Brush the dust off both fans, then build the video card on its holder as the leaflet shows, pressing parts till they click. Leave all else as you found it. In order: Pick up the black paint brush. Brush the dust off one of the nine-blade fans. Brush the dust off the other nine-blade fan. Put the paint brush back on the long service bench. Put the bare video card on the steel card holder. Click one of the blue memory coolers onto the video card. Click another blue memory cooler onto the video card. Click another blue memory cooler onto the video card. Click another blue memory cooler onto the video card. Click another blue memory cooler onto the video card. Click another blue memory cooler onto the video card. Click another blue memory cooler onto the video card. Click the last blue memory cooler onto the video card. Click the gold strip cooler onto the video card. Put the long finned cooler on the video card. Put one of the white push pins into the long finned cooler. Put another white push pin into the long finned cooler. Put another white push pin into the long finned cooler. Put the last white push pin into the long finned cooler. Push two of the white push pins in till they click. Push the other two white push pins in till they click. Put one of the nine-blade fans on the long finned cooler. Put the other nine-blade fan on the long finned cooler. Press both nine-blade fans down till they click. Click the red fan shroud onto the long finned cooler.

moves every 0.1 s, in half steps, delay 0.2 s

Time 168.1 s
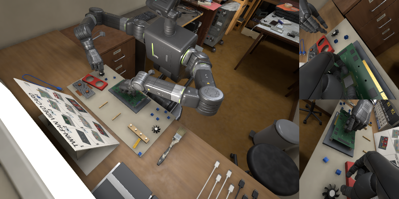C554 R438663421500600500558500418010t515529625i515564625m506544575r490540566l479539560e420628515 L485674386501600500576499434017t517476607i517432608m507455563r490458556l478458551e570614335

R529526478 L503510500
R514518489 L501512499
L501514499500500497500
R503498500
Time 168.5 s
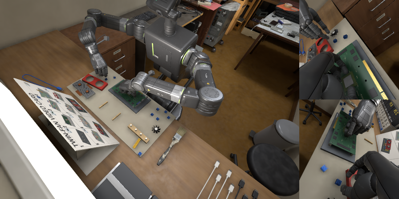C554 R444667416500600500558500418010t515529625i515564625m506544575r490540566l479539560e418628510 L485674386501600500575499434017t517476607i517432607m507455563r490458556l478458551e570615335

R503498500
hold
hold
hold
hold
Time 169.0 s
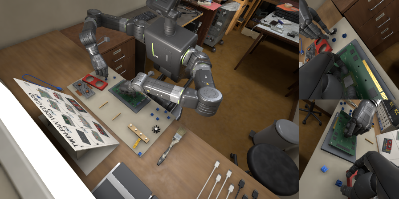C554 R444668415500600500558500418010t515529625i515564625m506544575r490540566l479539560e418628509 L485676386502600500575499434017t517476607i517432607m507455563r490458556l478458551e569615335

hold
hold
R499498501
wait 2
R503496500
hold
R503504500 Lt501489496i502510496
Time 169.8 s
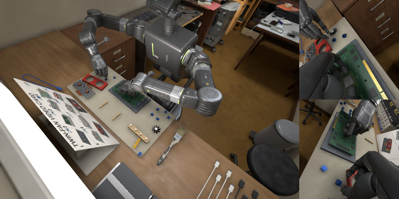C554 R444668415500600500558500418010t515529625i515564625m506544575r490540566l479539560e418629509 L485676386502600500575498434017t517476607i517432607m507455563r490458556l478458551e569615334

R506520500499502501500 L500500500t500498500i500502500
R506534500t500506500i501495500 L500496500t500501500i500499500
R506538500501502501500t500507500 Lt500502500i500498500
R504534502501502501500i501494500 L503494500t499503500i499497500
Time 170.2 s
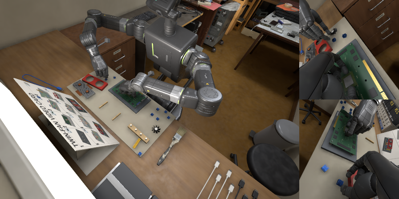C554 R444671415500600499557500418010t515529625i515564625m506544575r490540566l479539560e418629510 L485676386502600500575498434018t517476607i517432608m507455563r490458556l478458551e569615335

R503520500t499506500i500495500 L503490500i499496500m500500502r500501501l500501501
Rt500502499i500498499 L503484500m500501506r500503503
R501504501500500500500t501509497i501493497m500500499r500500499l500500499 L503482500t500500499m500502507r500502506l501502505
Rt501515495i502487495m500500497r500500497l500500497 L503472500m500501507l501501504
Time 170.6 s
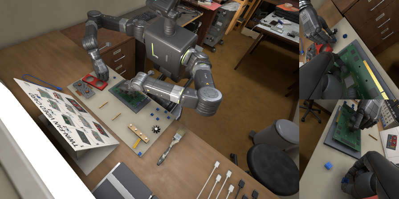C554 R445676415500600500556500417002t515534625i516559626m506544574r490540566l479539560e418631510 L485675386502600500575498434022t517479607i517429608m507455563r490458556l478458551e569615335

Rt502518493i503484494l501500497 L501450499m500500506l501502504e508476503
R504494499500502500500t502517494m500500497r500500497e499492499 L504428493500492500500r500500502l501501505e517462509
R506474495500506500500m500500497r500500497l501501497e499486499 L513408482500480500500r500500502e534452507
R513454488500518500500m500500497e499480493 L526408467500464500500r500500502e556450513
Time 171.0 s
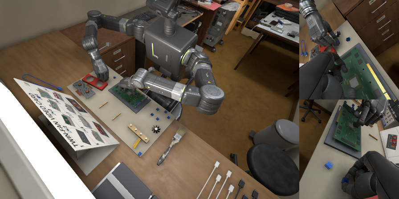C554 R445676415500600500556500417001t515535624i516558625m506544572r490540564l479539557e418631510 L485667385502600500576498435022t517479606i516427608m507457573r490460562l479461556e570613335

R525448474500538500500m500500497r500500497e496476481 L537432449500446503500r500500502e577456512
R537456460499556501500m500500497r500500497l500500498 L543460435500432503500r500500502
R542472452499568501500 L547482428500426500500
R544482450500572500500m500500497r500501497l500500498 L548490425500424500500
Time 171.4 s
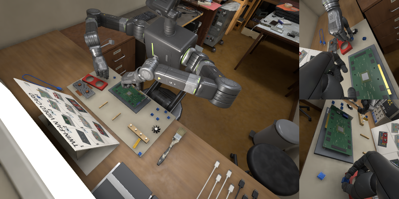C554 R447668412500600500540500408000t515536624i517558625m507544568r490540560l479540554e418627508 L490652377501600500591499459022t517479606i516427608m507456574r490460565l479461560e581603337

R544488450499574499500 L548492425500424500500e565484519
R542488452499574499500m500500497l500501498 L547492428499424501500
R541488450497574500500r499501499 L547492428497424500500
R541490450497572500500e515460373 L547494428499422499500
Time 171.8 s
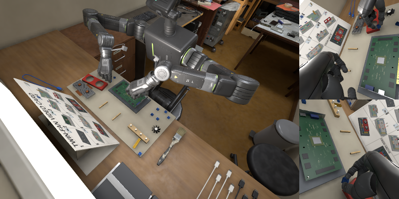C554 R456665402500600500492500400000t515536624i517558625m507544565r491541557l479540552e416622496 L499650362500600501599500511022t517479606i516427608m507456574r490460566l479461560e597600340

R541496453500570500500m500501499r499501499l500501499 L545496428499422499500
R534504460500562500500 L542502436499430499500
R525518474500542500500 L531512451497448500500e507494504
R513522488500522500500 L519516471497466500500
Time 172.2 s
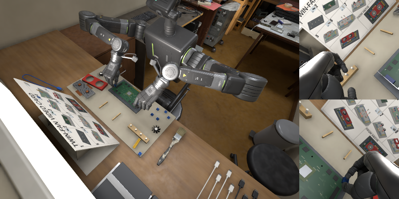C554 R463664393500600500451500413000t515536624i517558625m507544563r490542557l478541551e419615471 L507649349500600501584500555022t517479606i516427608m507456574r490460566l479461560e605598343

R504514499500508500500 L509510489
hold
hold
hold
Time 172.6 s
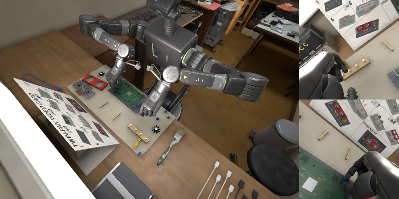C554 R466668389500600500435500424001t515536624i517558625m507545563r490542556l478542551e422615460 L512652342499600500566501575022t517479606i516427608m507456574r490460566l479461560e606598343

hold
hold
R500500503 L497498506
hold
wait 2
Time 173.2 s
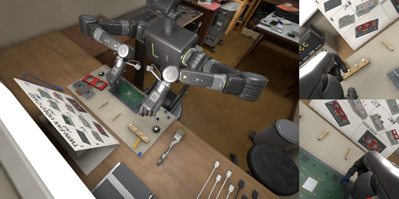C554 R466668389500600500435500424001t515536624i517558625m507545563r490542556l478542551e422615460 L511652342499600500566501575022t517479606i516427608m507456574r490460566l479461560e606598343

R500498503t503516495r500501500
Lt500501503i499498504
Lt501508512i498489513
Lt502520517i498477516
Lt500529514i500475512
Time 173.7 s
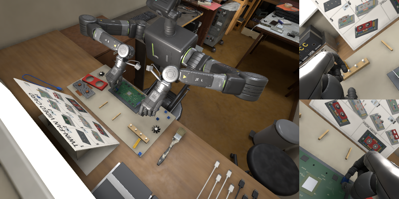C554 R466668389500600500435500424001t516536624i517558625m507545563r490543556l478542550e422615460 L511652342499600500567501575023t517479608i516426610m507456574r490460566l479461560e606598343

Lt499524506i501480503
Lt497515500i501490499
hold
hold
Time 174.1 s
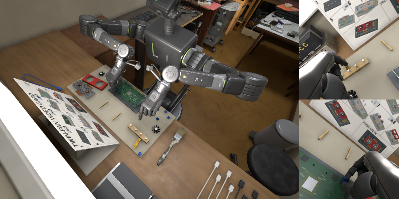C554 R466668389500600500435500424001t516536625i517558625m507545563r490543556l478542550e422615460 L511652342499600500567501575067t517509624i515397625m507456574r490460566l479461560e606598343

R496498504500510500500 L501482504500506500500t500498501i500502501
R491498505499518499500 L503466506500516500500t500492501i500508501
R493502504499514499500 L507466510500536500500t500487501i500512500
R497508503500506500500 L511480514500556500500t500487501i500511500
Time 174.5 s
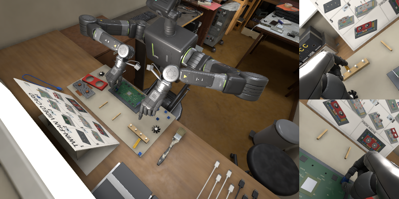C554 R465668389500600500432500427001t516536625i517558625m507545563r490543556l478542550e422615459 L511650342500600500569501573069t515511623i515398625m507456574r490460566l479461560e606598343

R500512503 L514492517500568500500i500510499
R500510503 L514498517500574500500i500512500
R500508503 L512502519500576500500t500498498i500512500e525532501
R500506503t502513496i501489496 L512504519500576500500t500493499i500512500e516526499
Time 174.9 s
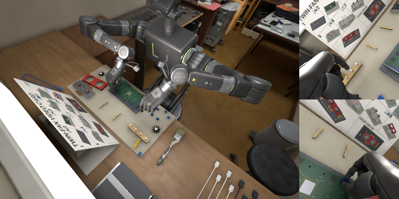C554 R465670390500600500428500430001t516536625i517558625m507545563r490543556l478542550e422616459 L514647345500600500591500541046t515496626i515413625m507456574r490460566l479461560e613603344

Rt500504499i500496499 L512502519500576500500t500490500i500512500e507522496
R500500503t500499500i500501500 L514502517500576500500t500489500i500512500e496518493
Rt500499500 L512502519500578500500t500489500i500505500
R500496503t500498500i500502500 L514504520500578500500t500490500i500505500
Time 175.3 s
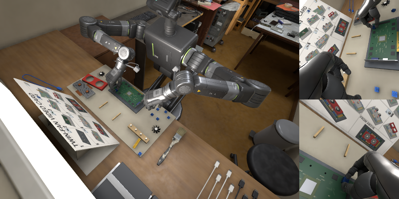C554 R465671390500600500428500430002t516535625i516559625m507545563r490543556l478542550e422617459 L516648348500600500599500490031t515489625i515429625m507456574r490460566l479461560e617609344

R500486503t500498500i500502500 L514504520500576500500t500490500i500503500
R501476501t500504499i500498499m500498511r500497510l501497509 L514502520500576500500t500489500
R501478501t500511497i501491498m500498510r500498508l501497508 L514502520500578500500t500496499i501506499e459500483
Rt501516495i502486496m500499505r500499504l501499504 L514504520500576500500t500499500i500501500e452494484
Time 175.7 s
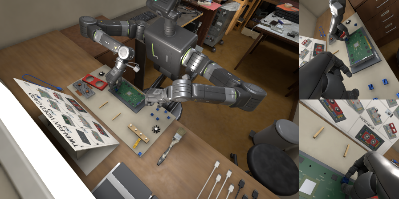C554 R465669390500600500428500430005t516533625i516561625m507545563r490543556l478542551e422616458 L519649352500600500581500441016t515477625i515435626m507456574r490460566l479461560e613612341

R500500503t499503501i499499501m499501503r500500503l500500503 L512504519500576500500t500499500i500501500e450494484
R500506503i499501502 L512502519500578500500t500492499i500505499m500500499r500500499l500499499e444496484
R500512503t499499502i499500502 L512502519500576500500t500498500i500499500m499500501r500500501l500499500e445496486
R500516503t500503500i501496500 L514504520500576500500t500499500e445496488
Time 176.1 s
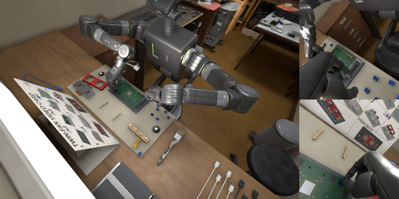C554 R465668389500600500428500430000t516542623i517554624m507543571r490541563l479539557e423615459 L521650355500600500545500411012t515474624i516437625m507456574r490460566l479461560e605611338

R500518503t501505499i501496499e499506499 L514504520499576499500i499496501r500500501l500500501e445496491
R500524503t502511496i502490496m500500499r500500498l500500498 L512506519499576499500e446496493
R500524503t502517494i502484494m501500497r500500497l501500497 L511510517499574499500
Rt503518493i503483493 L512520516500574500500
